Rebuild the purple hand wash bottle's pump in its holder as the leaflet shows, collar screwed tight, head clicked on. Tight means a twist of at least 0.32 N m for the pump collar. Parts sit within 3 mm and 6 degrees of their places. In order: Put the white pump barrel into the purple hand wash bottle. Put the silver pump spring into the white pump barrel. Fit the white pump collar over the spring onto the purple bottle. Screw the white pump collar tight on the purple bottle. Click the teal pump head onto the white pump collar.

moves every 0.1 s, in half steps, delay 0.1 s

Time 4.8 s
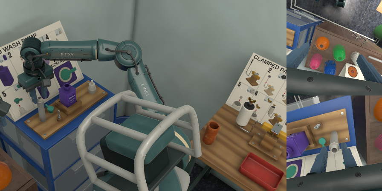C544 R429711454500600500439500421032e503656459 L421661368500600501453501412110e450631304

hold
hold
hold
hold
R500478500
R500454500
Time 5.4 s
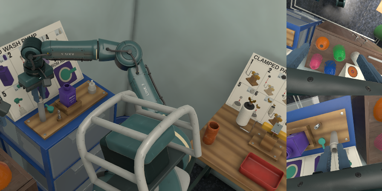C544 R428711454500600500439500421016e504657459 L421661368500600501453501412110e450631304

R502424499e497472474
R502408499
R500404500
R501414502
R510438510502500499500
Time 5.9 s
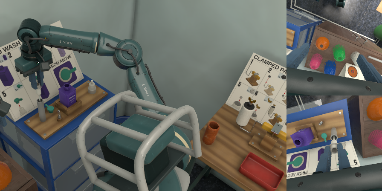C544 R428692454500600499439499421016e502651453 L421661368500600501453501412110e450631304

R522458521
R542474544
R559482563
R570486573e561496536
R570490570e562498533
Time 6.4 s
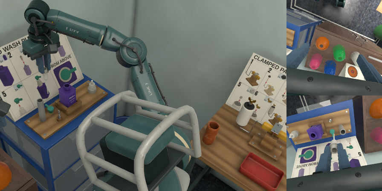C544 R436681462500600500439500421016e507649455 L421661368500600501453501412110e450631304

R555494554e547502524
R537498537
R518498519
hold
hold
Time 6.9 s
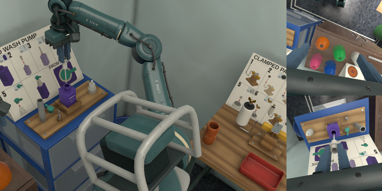C544 R449680474500600500439500421016e518650461 L421661368500600501453501412110e450631304

hold
R500520500
R503540500
R503564500
R500574500
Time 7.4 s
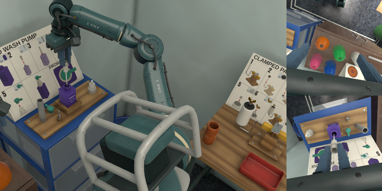C544 R449685474500600500439500421016e519651462 L421661368500600501453501412110e450631304

R500574500e516520520
R500562500e514516515
R500546500e509512511
R500534500
R500528500e503518513
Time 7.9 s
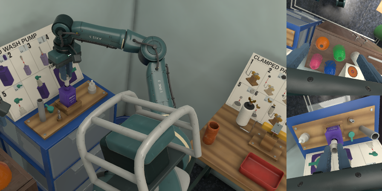C544 R449701474500600500439500421016e523656467 L421661368500600501453501412110e450631304

R500528500e501524517
R498530501
R498528501
R500518500
hold
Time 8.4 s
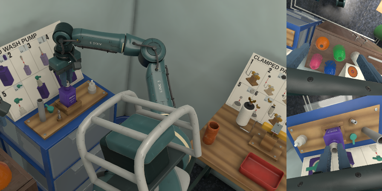C544 R449708474501600500439500421016e523660470 L421661368500600501453501412110e450631304

hold
R500498500500500500511
hold
hold
hold
R500498500
